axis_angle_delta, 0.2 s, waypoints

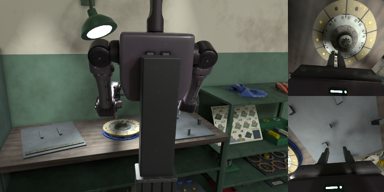R 537 -235 127, 0 0 -100, -14 -99 0, 45. L 533 178 102, 0 0 -100, -88 -47 0, 8. Base. Camera -927 139 689, 95 -10 -29, -9 -100 3

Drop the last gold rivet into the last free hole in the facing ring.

right position: 0.0 0.0 0.0
left position: 2.9 -4.6 0.2; rotation: -0.21 0.21 -0.96 0.5; gripper: 0.0
base: 0.0 0.0 0.0
